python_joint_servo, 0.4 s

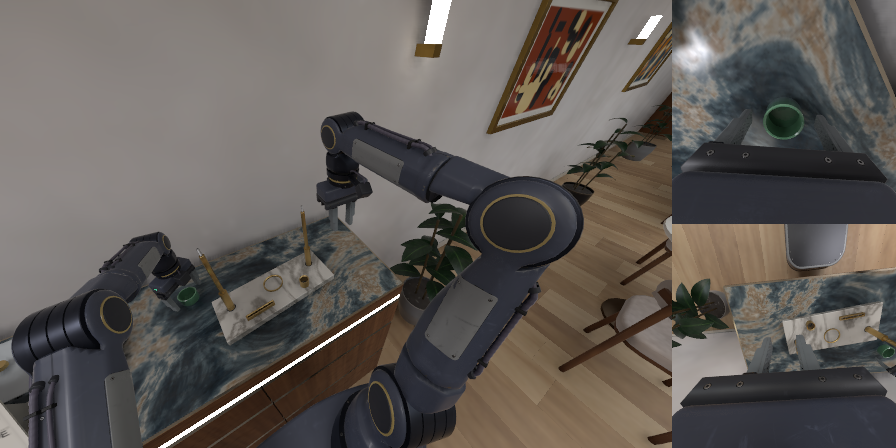R joints 17 7 25 83 -23 93 7, 413 -290 319, 0 0 -100, 0 100 0, 34. L joints -11 67 -15 45 -7 71 -128, 659 155 31, 0 0 -100, 71 -70 0, 90. Torso joints 584. Base. Camera 46 -45 687, 65 -40 -65, -53 -85 0
right.servo_j([0.301, 0.125, 0.442, 1.447, -0.403, 1.624, 0.129])
right.gripper.move(0.034)
left.servo_j([-0.191, 1.166, -0.261, 0.788, -0.114, 1.233, -2.226])
left.gripper.move(0.090)
torso.move(0.584)
base.move(0.000, 0.000, 0.000)

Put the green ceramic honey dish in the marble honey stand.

left.servo_j([-0.189, 1.172, -0.261, 0.795, -0.115, 1.220, -2.224])
left.gripper.move(0.050)
